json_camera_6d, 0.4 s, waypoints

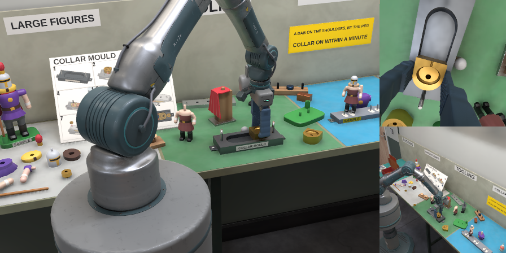R 224 -2 1415, 3 85 52, -23 -50 84, 53. Base. Camera 691, -5 -89 -45
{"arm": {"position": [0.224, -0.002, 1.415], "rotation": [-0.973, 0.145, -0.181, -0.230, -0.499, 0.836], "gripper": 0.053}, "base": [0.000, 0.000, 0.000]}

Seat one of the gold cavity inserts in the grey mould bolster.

{"arm": {"position": [0.224, 0.001, 1.416], "rotation": [-0.973, 0.144, -0.181, -0.230, -0.495, 0.838], "gripper": 0.043}, "base": [0.000, 0.000, 0.000]}
